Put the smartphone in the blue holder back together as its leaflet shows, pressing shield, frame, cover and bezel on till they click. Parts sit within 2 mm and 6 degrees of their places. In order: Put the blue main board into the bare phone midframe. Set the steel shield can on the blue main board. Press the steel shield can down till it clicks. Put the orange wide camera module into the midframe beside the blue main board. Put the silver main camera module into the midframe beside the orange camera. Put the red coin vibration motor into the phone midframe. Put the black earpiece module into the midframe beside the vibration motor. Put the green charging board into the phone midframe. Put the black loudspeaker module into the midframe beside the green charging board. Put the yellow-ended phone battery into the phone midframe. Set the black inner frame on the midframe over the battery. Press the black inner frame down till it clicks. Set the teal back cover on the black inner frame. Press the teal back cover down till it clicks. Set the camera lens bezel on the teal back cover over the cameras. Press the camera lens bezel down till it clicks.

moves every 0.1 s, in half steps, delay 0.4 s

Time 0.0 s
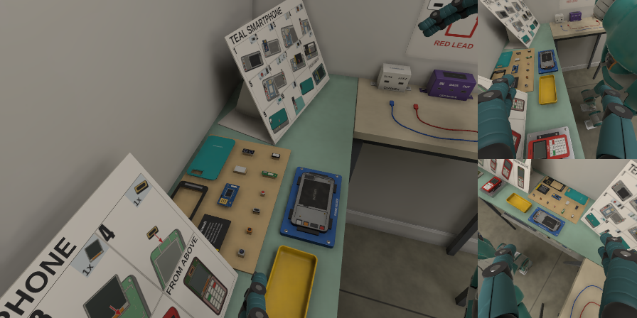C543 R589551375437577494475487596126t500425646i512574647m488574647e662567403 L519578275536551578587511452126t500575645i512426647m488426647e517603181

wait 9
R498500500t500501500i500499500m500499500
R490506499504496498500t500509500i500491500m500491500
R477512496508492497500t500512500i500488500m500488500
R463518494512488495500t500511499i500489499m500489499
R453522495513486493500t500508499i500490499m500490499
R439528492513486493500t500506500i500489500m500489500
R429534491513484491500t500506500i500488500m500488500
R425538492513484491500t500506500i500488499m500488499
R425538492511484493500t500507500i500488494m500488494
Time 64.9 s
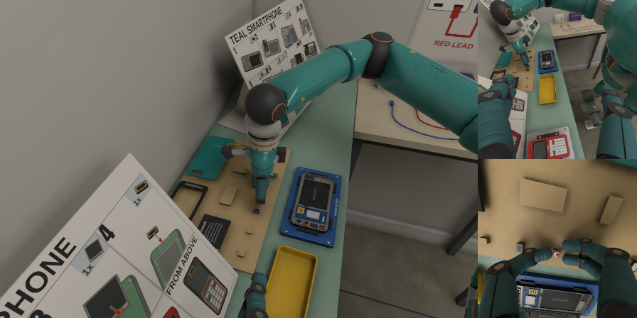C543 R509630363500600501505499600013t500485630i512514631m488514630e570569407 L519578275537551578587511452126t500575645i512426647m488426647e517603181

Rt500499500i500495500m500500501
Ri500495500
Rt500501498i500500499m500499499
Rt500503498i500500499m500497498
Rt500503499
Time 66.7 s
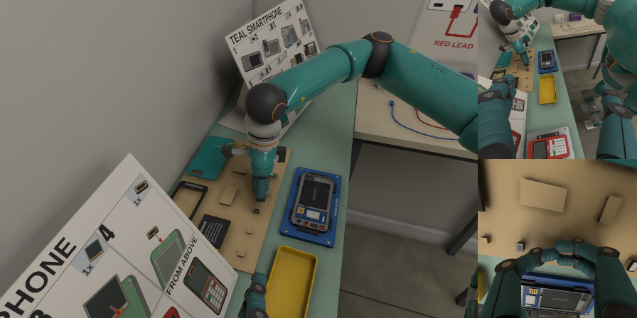C543 R509629363500600501505499600000t500495627i512504629m488505629e570569407 L519578275537551578587511452126t500575645i512426647m488426647e517603181

R519500492500552500500i500506501
R517502494500550500500
R512504497500540500500
R508504497500530500500
R504502498500516500500
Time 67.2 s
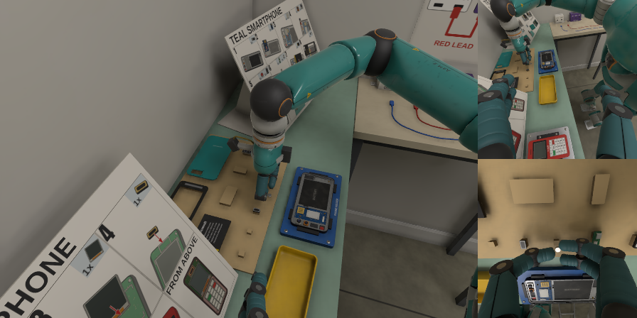C543 R512627362501600501531498595008t500487629i512512630m488512630e571568407 L519578275537551578587511452126t500575645i512426647m488426647e517603181

hold
hold
hold
hold
hold
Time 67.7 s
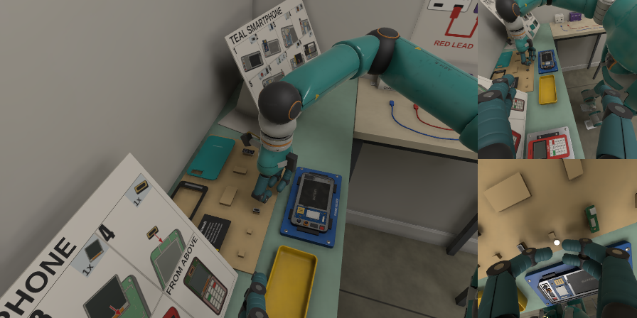C543 R515628360501600501560499580012t500485630i512514630m488514630e573568408 L519578275537551578587511452126t500575645i512426647m488426647e517603181

hold
R500508500
R500518500
R500520500
R500514500
hold
R500502500
hold
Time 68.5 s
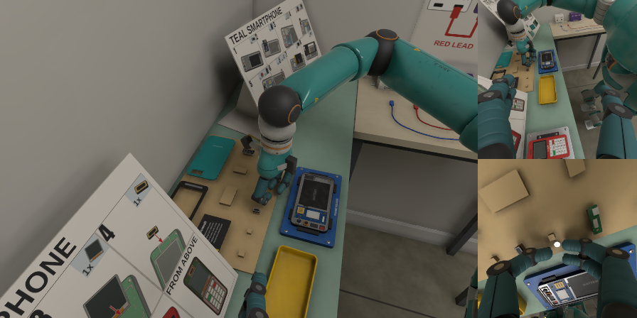C543 R515630360501600501560499580013t500485630i512514630m488514630e573569408 L519578275536551578587511452126t500575645i512426647m488426647e517603181

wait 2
Rt500506500i500495500m500495500
hold
Rt500505500i500495500m500495500
Rt500504500i500495500m500495500
Rt500499500i500500499m500495500
Rt500500499i500499499m500500499
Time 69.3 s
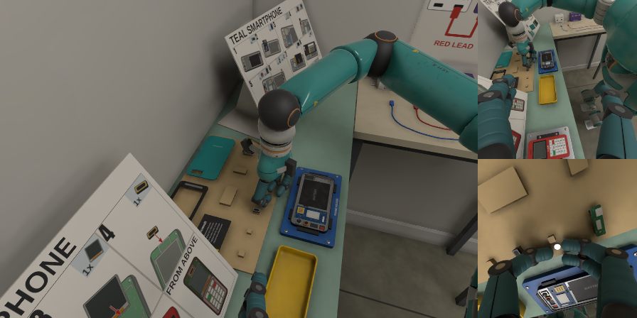C543 R515631360501600501560499580008t500487630i512512631m488512630e573569408 L519578275536551578587511452126t500575645i512426647m488426647e517603181

Rt500501498i500498498m500500499
Rt500503498i500497499
Rt500502499m500499500
hold
hold
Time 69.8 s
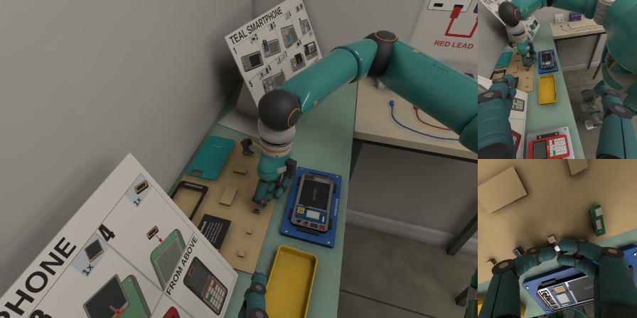C543 R515631360501600501560499580001t500490630i512509630m488507630e573569408 L519578275537551578587511452126t500575645i512426647m488426647e517603181

hold
Ri500501500m500501500
Rt500497501i500504501m500504501
Rt500494501i500507501m500507501
Rt500493501i500507501m500507501
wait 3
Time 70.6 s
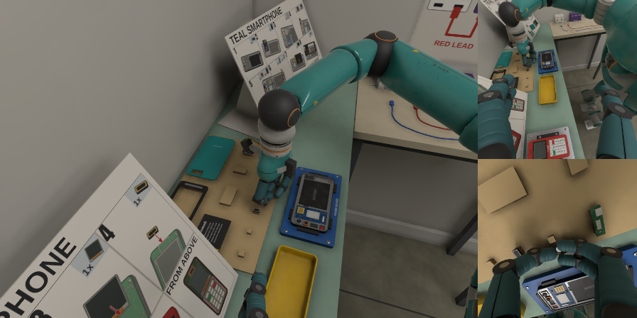C543 R515631360501600501560499580001t500490629i512509630m488508630e573569408 L519578275537551578587511452126t500575645i512426647m488426647e517603181

hold
R502498500
R508496497
R508498497
R504502500
R500506500
R500506500
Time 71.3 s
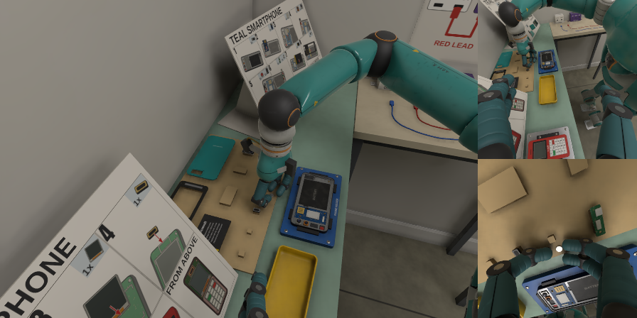C543 R515631360501600501560499580013t500485629i512515631m488514631e573569408 L519578275537551578587511452126t500575645i512426647m488426647e517603181

R500504500
R500502500
hold
hold
hold
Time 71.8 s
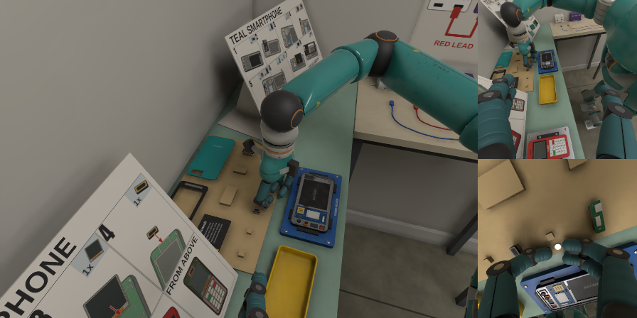C543 R516632360501600501560499580013t500485629i512515631m488514631e573569409 L519578275537551578587511452126t500575645i512426647m488426647e517603181

hold
R500502500
Rt500505500i500496500m500495499
Ri500495500
Rt500505500i500495500m500495500
Rt500504500i500495500m500495500
R500502502t500503500i500495500m500495500
Rt500499500i500499500m500500499
Rt500501498i500498498m500500499
R500504500
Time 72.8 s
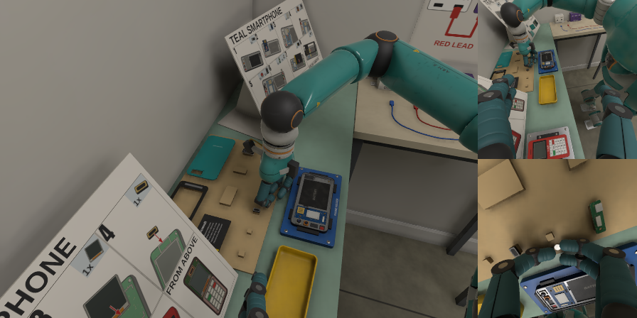C543 R516632360501600501560499580004t500489629i512511631m488509631e573570409 L519578275536551578587511452126t500575645i512426647m488426647e517603181

Rt500503499i500498499m500499500
hold
Rt500502499
hold
hold
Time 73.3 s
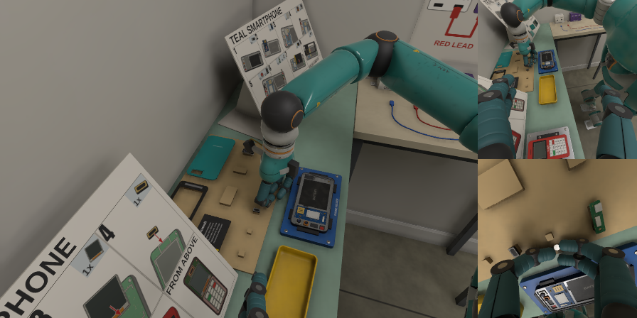C543 R516632360501600501560499580003t500489629i512510630m488507630e573570409 L519578275537551578587511452126t500575645i512426647m488426647e517603181

R500498500e502494502
R500494500e502492502
R500490500e502492500
R500488500i500497499
R496488502500494500500
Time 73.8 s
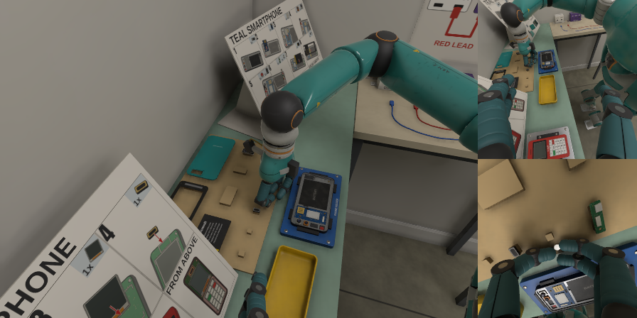C543 R516632360501600501560499580002t500489629i512510630m488506630e573570409 L519578275537551578587511452126t500575645i512426647m488426647e517603181

R492492503498486500500
R490496503498478500500t500502499
R488498503500472500500
R488498503500470500500
R488500503500470500500
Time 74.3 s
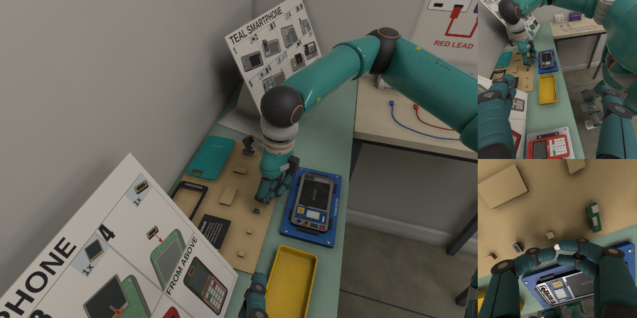C543 R516629360501600501557499582002t500489629i512510631m488506630e573568408 L519578275536551578587511452126t500575645i512426647m488426647e517603181

R488502503500476500500
R490502503500484500500
R494500503500492500500
hold
hold
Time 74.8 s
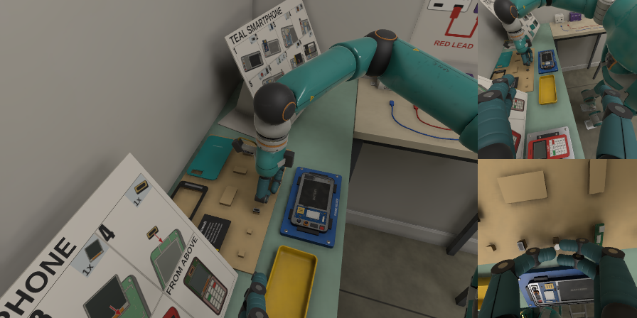C543 R513629361501600501535499594002t500490629i512510631m488506630e572568408 L519578275536551578587511452126t500575645i512426647m488426647e517603181

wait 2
R500504500
R502506500
R502506500
R500502500
hold
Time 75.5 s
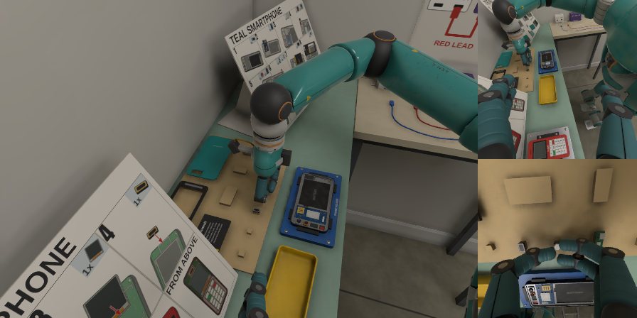C543 R512629362501600501530499596002t500490629i512510631m488506630e571569407 L519578275536551578587511452126t500575645i512426647m488426647e517603181

Rt500501500
Ri500499500
Rt500499500i500501500m500501500
Rt500498500i500503500m500503500
Rt500496500i500504500m500504500
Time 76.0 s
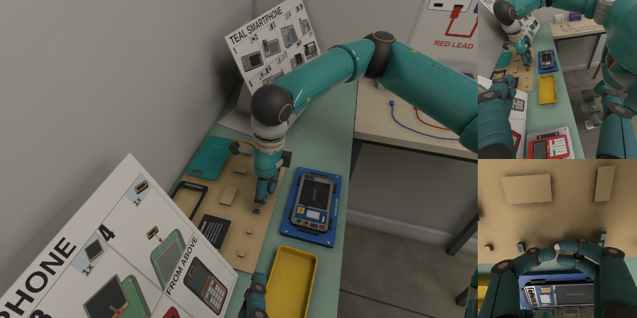C543 R512630362501600501530499595002t500489629i512510631m488506630e571569407 L519578275537551578587511452126t500575645i512426647m488426647e517603181

Rt500492500i500507500m500510501
Rm500509501
hold
hold
Rm500502500
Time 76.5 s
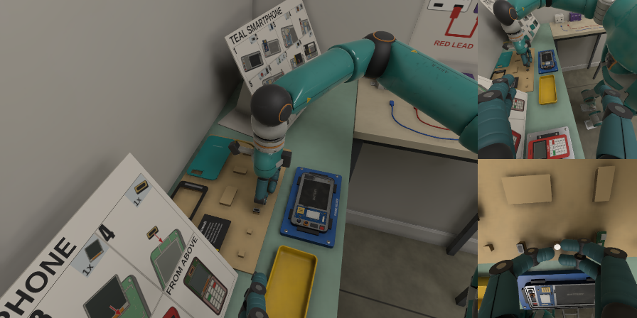C543 R512630362501600501530499596008t500486629i512513631m488509630e571569407 L519578275537551578587511452126t500575645i512426647m488426647e517603181

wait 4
R500498500
R494498503
R491500507
R492500505
hold
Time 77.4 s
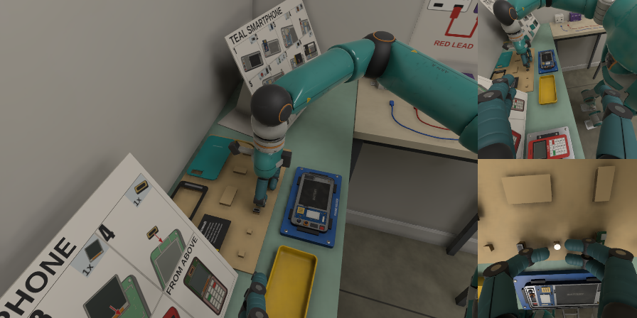C543 R512630362501600501530499596021t500481629i512518631m488518631e571569407 L519578275536551578587511452126t500575645i512426647m488426647e517603181

hold
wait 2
R503502506
R503502512
R503500512
R503500510
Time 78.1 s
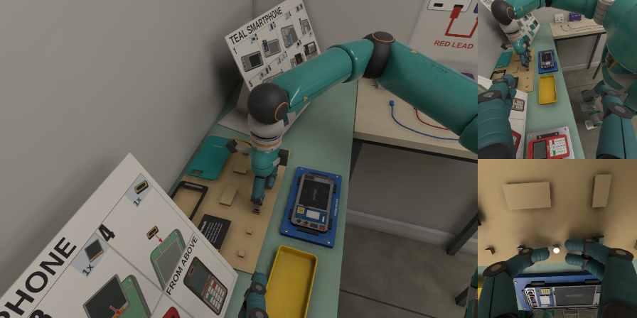C543 R511630362501600501530499595021t500481629i512518631m488518631e571569407 L519578275536551578587511452126t500575645i512426647m488426647e517603181

R503500510
R503500510
R503500510
R503500508
R503500508
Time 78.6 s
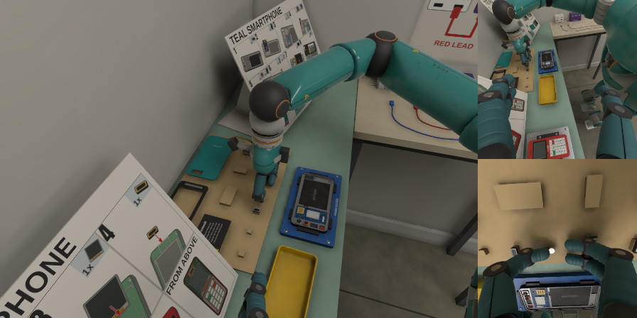C543 R511630365501600501530499596021t500481629i512518631m488518631e572569408 L519578275536551578587511452126t500575645i512426647m488426647e517603181

R503500508
hold
R500498502
R500494498
R498490496
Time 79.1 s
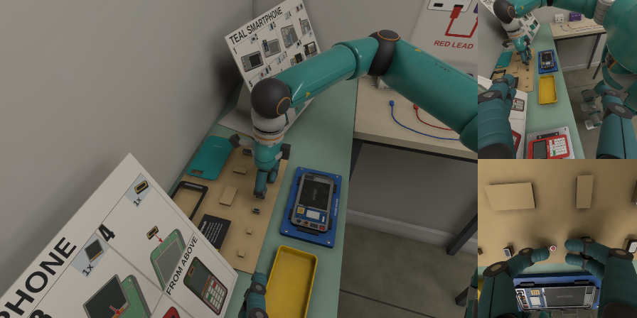C543 R512630367501600501530499596021t500481629i512518631m488518631e574569409 L519578275537551578587511452126t500575645i512426647m488426647e517603181

R497490490
R497492488
hold
R500498498
hold
